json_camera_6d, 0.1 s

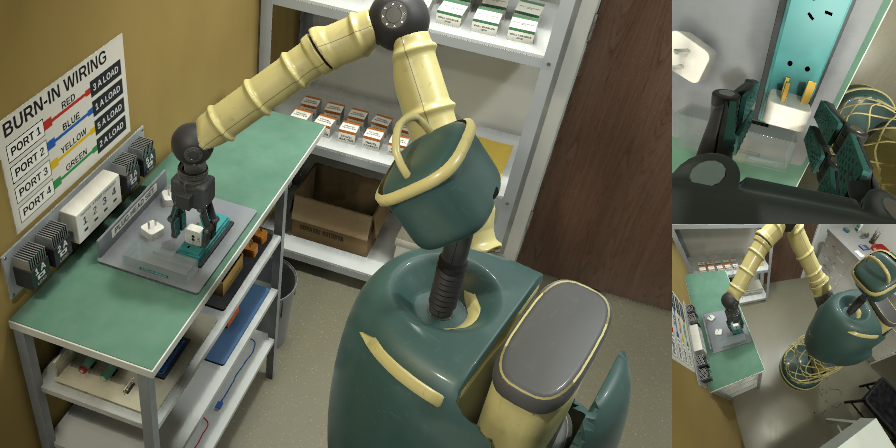R -316 15 1726, -10 77 63, 94 28 -19, 60. Base. Camera 1203, 9 -77 -63
{"arm": {"position": [-0.316, 0.015, 1.726], "rotation": [0.325, -0.568, 0.756, 0.940, 0.282, -0.192], "gripper": 0.060}, "base": [0.000, 0.000, 0.000]}

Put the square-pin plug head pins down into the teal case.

{"arm": {"position": [-0.317, 0.020, 1.720], "rotation": [0.337, -0.682, 0.649, 0.940, 0.286, -0.188], "gripper": 0.060}, "base": [0.000, 0.000, 0.000]}
